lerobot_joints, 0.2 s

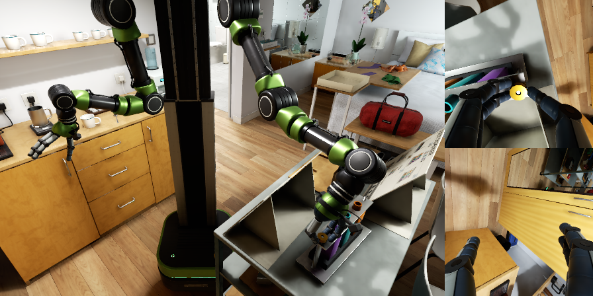R joints 47 -18 132 -12 -112 -21, 302 -481 198, 45 -45 -77, 74 -29 61, 126, tips 0 -75 146, 12 74 147, -12 74 147. L joints 27 40 50 39 -95 86, 652 436 154, -1 1 -100, 35 -94 -1, 24, tips 0 21 145, 12 -20 146, -12 -19 146. Torso joints 813. Base. Camera 1130 156 744, -85 1 -53, 1 100 0
{"right_j1.pos": 46.9, "right_j2.pos": -17.8, "right_j3.pos": 132.2, "right_j4.pos": -12.4, "right_j5.pos": -112.2, "right_j6.pos": -20.9, "right_grip.pos": 100, "right_thumb_x.pos": 0.0, "right_thumb_y.pos": -74.9, "right_thumb_z.pos": 145.6, "right_index_x.pos": 11.5, "right_index_y.pos": 73.7, "right_index_z.pos": 146.7, "right_middle_x.pos": -11.5, "right_middle_y.pos": 73.7, "right_middle_z.pos": 146.7, "left_j1.pos": 27.0, "left_j2.pos": 40.3, "left_j3.pos": 50.5, "left_j4.pos": 39.1, "left_j5.pos": -95.0, "left_j6.pos": 85.6, "left_grip.pos": 19, "left_thumb_x.pos": 0.0, "left_thumb_y.pos": 21.4, "left_thumb_z.pos": 144.5, "left_index_x.pos": 11.5, "left_index_y.pos": -20.1, "left_index_z.pos": 146.2, "left_middle_x.pos": -11.5, "left_middle_y.pos": -19.0, "left_middle_z.pos": 146.1, "t1.pos": 812.8, "forward.pos": 0.0, "left.pos": 0.0, "turn_left.pos": 0.0}

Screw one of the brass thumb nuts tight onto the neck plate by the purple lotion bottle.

{"right_j1.pos": 46.8, "right_j2.pos": -17.8, "right_j3.pos": 132.1, "right_j4.pos": -12.4, "right_j5.pos": -112.2, "right_j6.pos": -20.9, "right_grip.pos": 100, "right_thumb_x.pos": 0.0, "right_thumb_y.pos": -74.8, "right_thumb_z.pos": 145.6, "right_index_x.pos": 11.5, "right_index_y.pos": 73.6, "right_index_z.pos": 146.8, "right_middle_x.pos": -11.5, "right_middle_y.pos": 73.6, "right_middle_z.pos": 146.8, "left_j1.pos": 26.0, "left_j2.pos": 30.4, "left_j3.pos": 67.4, "left_j4.pos": 33.2, "left_j5.pos": -75.5, "left_j6.pos": 122.2, "left_grip.pos": 18, "left_thumb_x.pos": 0.0, "left_thumb_y.pos": 21.3, "left_thumb_z.pos": 144.4, "left_index_x.pos": 11.5, "left_index_y.pos": -20.3, "left_index_z.pos": 146.2, "left_middle_x.pos": -11.5, "left_middle_y.pos": -18.3, "left_middle_z.pos": 145.9, "t1.pos": 812.8, "forward.pos": 0.0, "left.pos": 0.1, "turn_left.pos": 0.0}
